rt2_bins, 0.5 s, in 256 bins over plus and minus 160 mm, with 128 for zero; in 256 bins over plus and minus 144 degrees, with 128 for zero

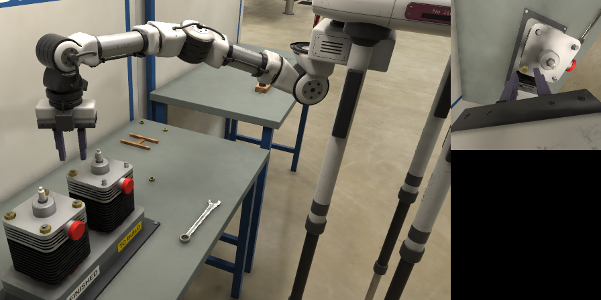R 647 530 259, 0 0 -100, -84 -54 0, 32. Base. Camera 100 1104 695, 28 -83 -48, -93 -36 8

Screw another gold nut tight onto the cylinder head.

0 127 72 169 128 128 165 181 128 128 128
